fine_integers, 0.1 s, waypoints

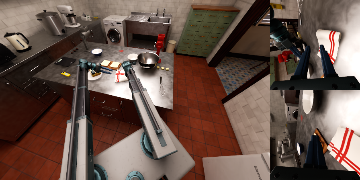R 795 -354 133, 82 -29 -50, -46 18 -87, 0. L 739 -171 134, -30 -82 -49, 6 50 -87, 25. Camera 28 -38 707, 54 -31 -78, -49 -87 0
79540,-35408,13264,-13136,18934,-10871,0,73901,-17129,13403,-2949,-25061,14359,2531

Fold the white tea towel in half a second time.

79560,-35391,9328,-13130,18922,-10882,0,73922,-17116,9426,-2957,-25065,14358,2531
